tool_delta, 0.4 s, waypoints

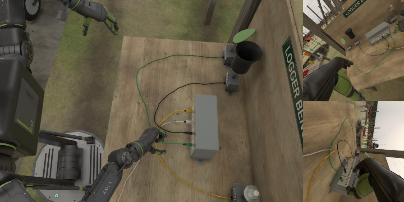R 56 929 288, 76 65 -5, 10 -3 99, 30, tips 15 16 124, 15 78 125, 6 44 74, -10 41 66, -21 39 59. L -192 728 664, 0 100 0, -100 0 -8, 96, tips 15 12 123, 21 -106 124, 4 -106 125, -13 -107 122, -28 -104 102. Base. Camera 1074, 1 89 45, 100 -1 0

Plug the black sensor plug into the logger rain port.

R502489489500501500499t500500500i500500500m500500500r500500500l500500499 L500499500 B500500500
